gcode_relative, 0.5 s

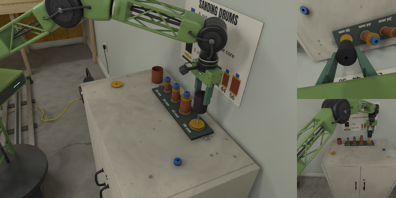R 1120 -74 138, 0 0 -100, -55 83 0, 50. Base. Camera 1049 -810 656, -13 80 -59, 98 17 1

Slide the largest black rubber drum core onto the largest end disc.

G91 G1 X0.0 Y0.0 Z-62.2 A0.0 B0.0 C0.0 S42.9
